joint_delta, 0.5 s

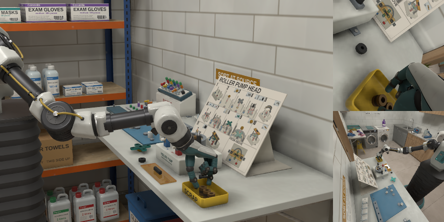R joints 31 46 61 48 -61 -34, 517 -622 41, 3 -21 -98, 99 12 0, 17, tips 15 25 124, 16 69 126, 6 44 73, -10 41 64, -22 40 56. Torso joints 433. Base. Camera -99 -1666 554, 42 88 -24, 90 -43 0

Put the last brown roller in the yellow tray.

R517466645334379769499t500500500i500499500m500500501r500500502l500500504 B500500500
